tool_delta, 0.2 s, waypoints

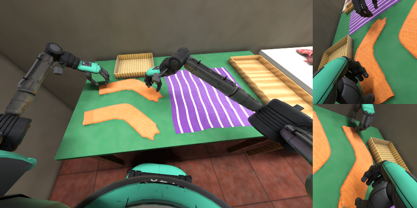R -21 392 383, -2 100 1, -78 -3 62, 37, tips 15 21 124, 21 73 125, 4 73 125, -12 74 122, -27 76 109. L -321 416 446, 3 100 1, -95 4 -31, 38, tips 15 -21 124, 21 -73 125, 4 -73 125, -12 -74 122, -27 -76 109. Base. Head 5 47. Camera 474, -1 82 58, 100 1 0

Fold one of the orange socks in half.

R497500531500500499501t500500500i500500500m500501500r500500500l500500500 L501494514500500501499t500500499i500501500m500500500r500500500l500500500 B500500500 E501499
